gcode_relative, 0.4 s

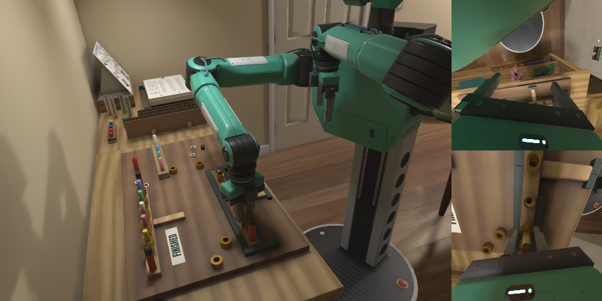R 580 -36 82, 0 0 -100, -100 10 0, 30. L 247 -37 294, -1 0 -100, 67 74 -1, 110. Base. Camera 1006 483 678, -51 -70 -50, -78 62 -8

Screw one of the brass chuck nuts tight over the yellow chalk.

T1 G91 G1 X0.0 Y0.0 Z0.0 A0.0 B0.0 C0.0 S45.5
T2 G91 G1 X0.1 Y0.4 Z0.0
